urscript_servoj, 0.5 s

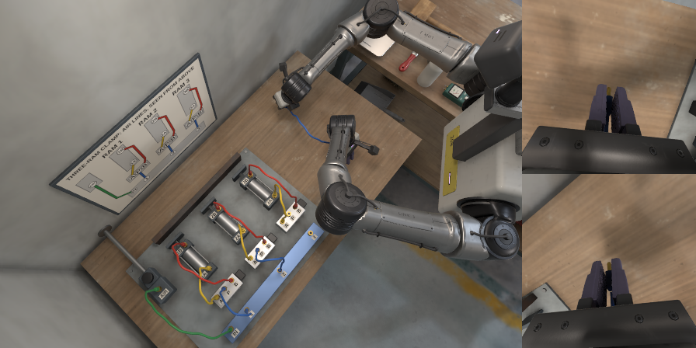R joints 95 26 -110 84 78 -79 -69, 622 -165 124, 21 -23 -95, -76 -65 -1, 11. L joints 99 7 -116 105 114 -74 59, 361 -11 103, -34 17 -93, 46 89 -1, 11. Torso joints 284. Base. Camera 563 454 1170, 7 -30 -95, -97 -23 0
servoj([1.6526, 0.4471, -1.9115, 1.4716, 1.3668, -1.3730, -1.1984]) # right
rq_move(225) # right
servoj([1.7239, 0.1284, -2.0248, 1.8286, 1.9891, -1.2862, 1.0350]) # left
rq_move(225) # left
set_torso([0.284])
set_base([0.000, 0.000, 0.0000])

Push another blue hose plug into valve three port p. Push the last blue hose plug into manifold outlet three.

servoj([1.6221, 0.4048, -1.7818, 1.5790, 1.5723, -1.4197, -0.8159]) # right
rq_move(254) # right
servoj([1.8259, 0.3566, -2.0862, 2.0723, 1.6867, -1.1328, 1.0546]) # left
rq_move(255) # left
set_torso([0.287])
set_base([0.000, 0.000, 0.0001])
